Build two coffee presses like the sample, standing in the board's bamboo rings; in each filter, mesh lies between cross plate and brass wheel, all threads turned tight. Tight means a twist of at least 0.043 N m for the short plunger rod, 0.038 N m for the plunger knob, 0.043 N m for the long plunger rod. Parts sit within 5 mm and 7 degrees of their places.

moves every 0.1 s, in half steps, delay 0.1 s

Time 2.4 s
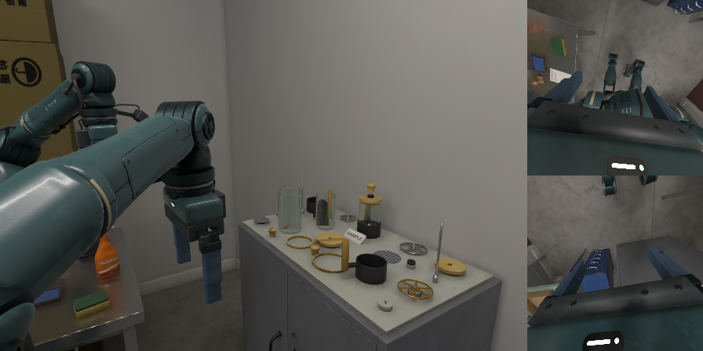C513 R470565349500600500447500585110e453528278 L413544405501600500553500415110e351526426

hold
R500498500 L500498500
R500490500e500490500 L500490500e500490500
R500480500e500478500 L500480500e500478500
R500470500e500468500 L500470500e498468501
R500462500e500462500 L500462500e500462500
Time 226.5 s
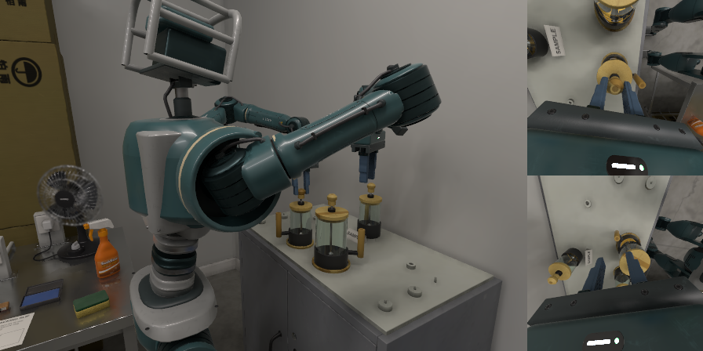C513 R565557453500600501436501423038e554502378 L525576492504599488402501478027e462511540

L498506501503606486500
L498506501505612485500e499514506
L498506501505612485500
L500506500502612484500
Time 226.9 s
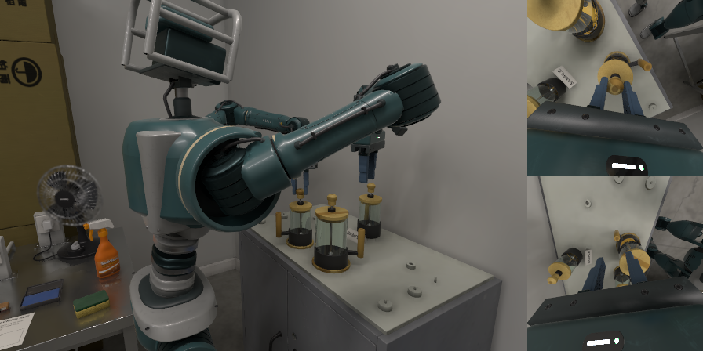C513 R565557453500600501436501423038e554501378 L524576492503599489415508552027e463514541

L501506502500612486500
L501506502500612486500
L498506501500610486500e494514506
L498506501501610487500
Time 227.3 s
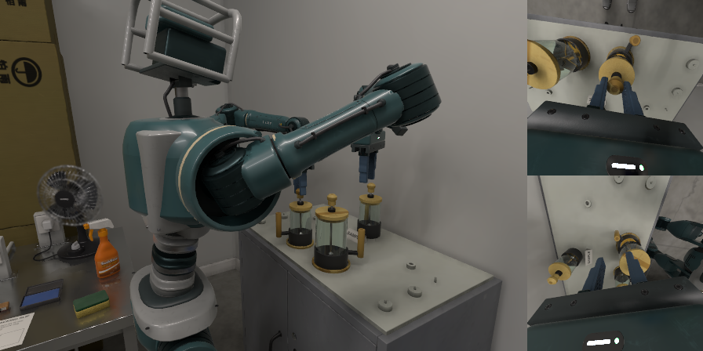C513 R565557453500600501436501423038e554501378 L524576493504599490481511598027e462517543

L499506503503612486500
L501506502503612486500
L501506504504612488500
L501506504504612488500e501512502
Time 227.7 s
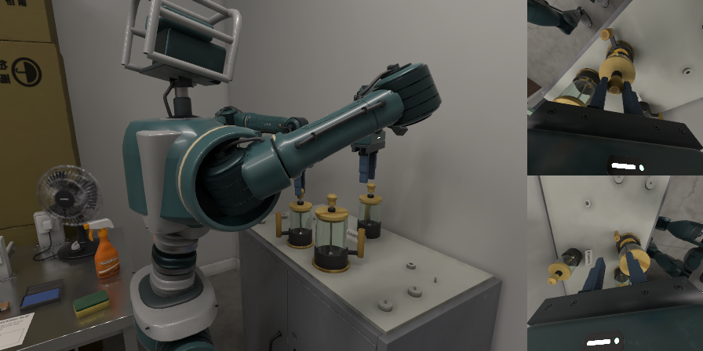C513 R565557453500600501436501423038e554501378 L525576493504599489560506580027e462521543

L502506503504612488500
R500500500 L502504503506610487500
L504504502505610485500e501512502
L506504501503612486500
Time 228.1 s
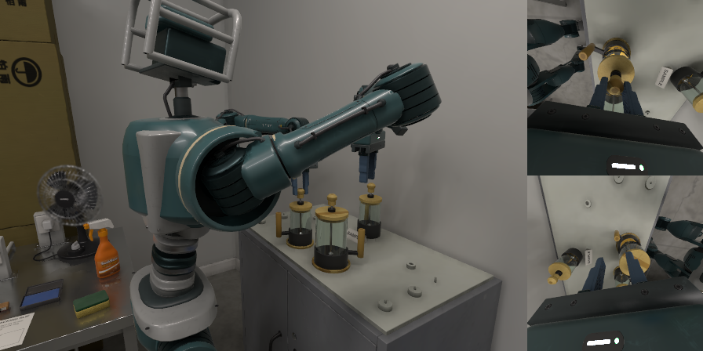C513 R565557453500600501436501423038e554501378 L525577493504599489599497511027e463523544

L506504501505612485500
L507502500503610483500e498506501
L506502498501610483500
L505502497501612483500
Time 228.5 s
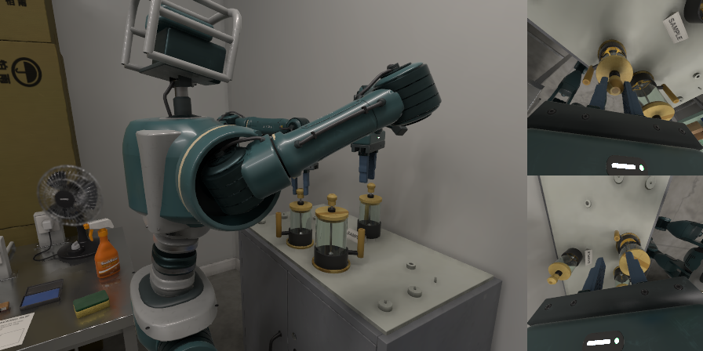C513 R565557453500600501436501423038e554502378 L525577493503599490575491435027e464525543

L505502497501612483500
L504502495502612484500
L503502493500612486500e498506501
L501502494500604488500
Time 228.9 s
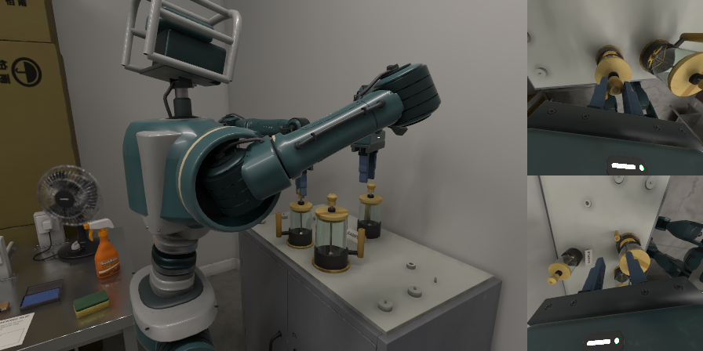C513 R565557453500600501436501423038e554502378 L526577493505599490502490400027e464527543

L501500497499564491500
L501500497498524497500
hold
hold
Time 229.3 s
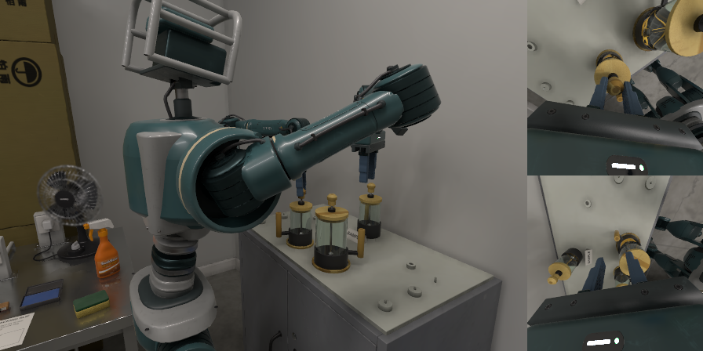C513 R565557453500600501436501423038e554502378 L526577492505599489463492408027e464527543

hold
L500500500500500500510
L500500500500500500509
hold
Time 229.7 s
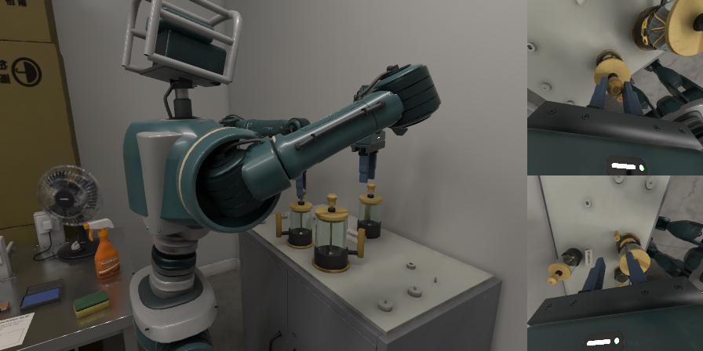C513 R565557453500600501436501423038e554502378 L526577492505599489463492408036e464527543

hold
L500500500498492501500
L501500502496454505500
L502500503497412509500
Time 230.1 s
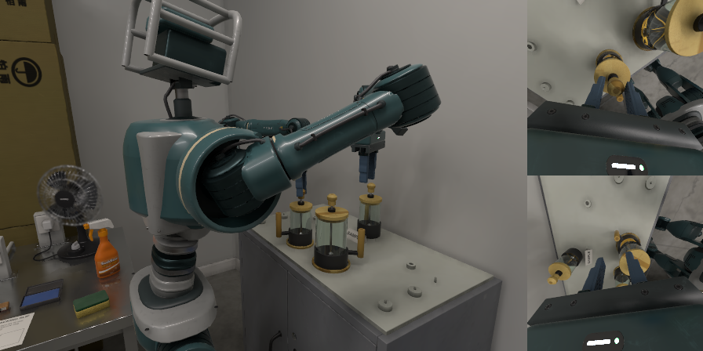C513 R565557453500600501436501423038e554502378 L526577492505599489469491405036e464527544

L501500504496394512500
L499500503496390512500e497484499
L498502504497390514500
L498500501496390512500
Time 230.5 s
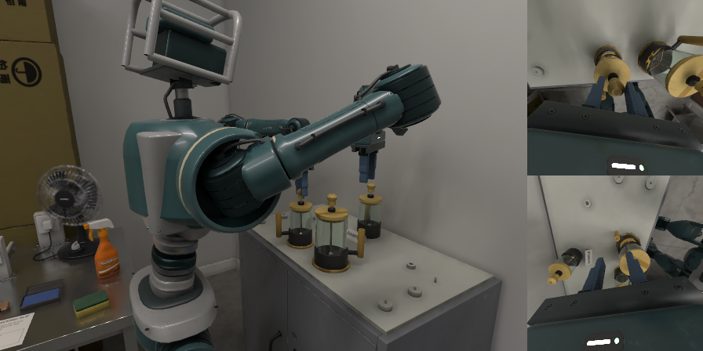C513 R565557453500600501436501423038e554502378 L526577493505599489545488412036e463525544

L498500501496390512500
L497500502496390512500
L497500502496390512500
L496500501496390512500e497486499
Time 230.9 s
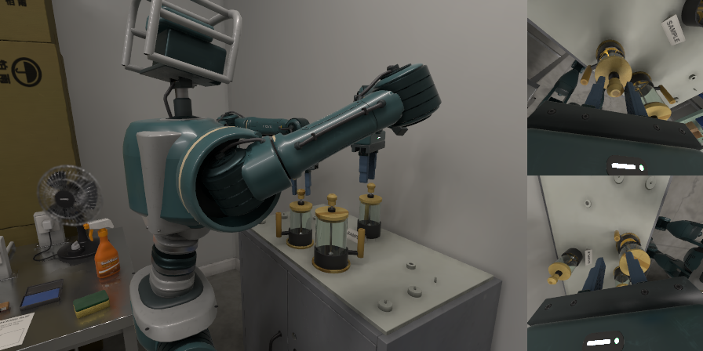C513 R565557453500600501436501423038e554502378 L525577493505599489596492473036e463524544

L497500499496390512500
L499498498496390512500
L497500499494390513500e498484497
L497500499496390512500
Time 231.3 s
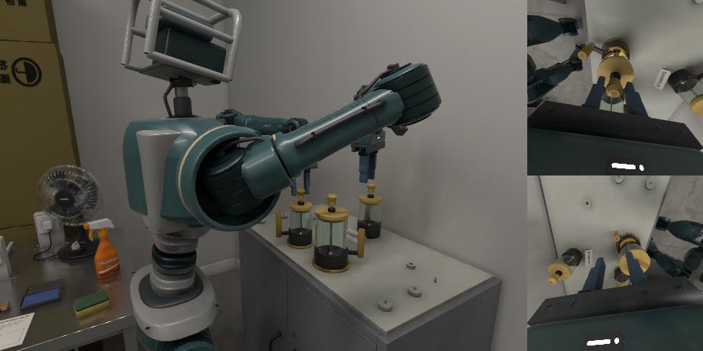C513 R565557453500600501436501423038e554502378 L525577493505599489585502552036e462521543

L499498498496390512500
L498498497496390512500
L499500498497390514500
L501500497497390514500
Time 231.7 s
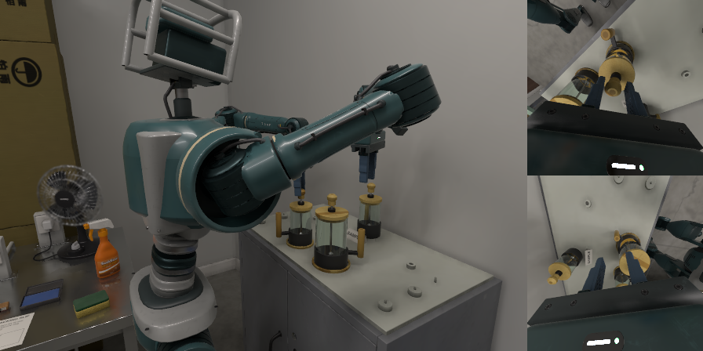C513 R565557453500600501436501423038e554502378 L524577493504599489519510598036e462518543

L501498497496390512500e499480496
L501498497496390512500
L501500497496390512500
L503500498496390512500
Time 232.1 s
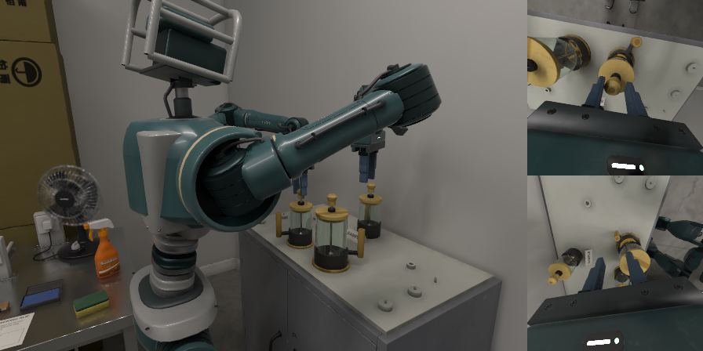C513 R565557453500600501436501423038e554502378 L524576492504599489441511580036e462515542

L502500499496390512500
L503498498496390512500e501482494
L502500499496390512500
L503500501496398512500
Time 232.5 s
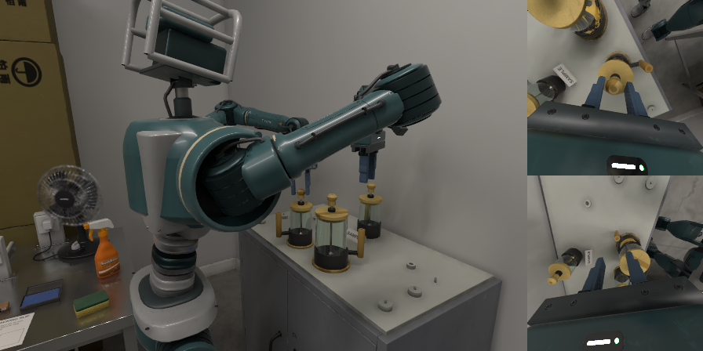C513 R565557453500600501436501423038e554501378 L525576492505599488401506510036e462511541

L501500502498436508500
L501498502499476503500
hold
L500500500500500500464
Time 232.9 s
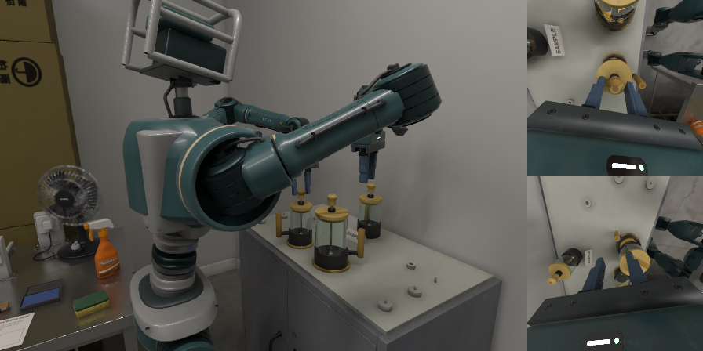C513 R565557453500600501436501423038e554501378 L525576492505599488404501471036e462510540

hold
hold
hold
hold
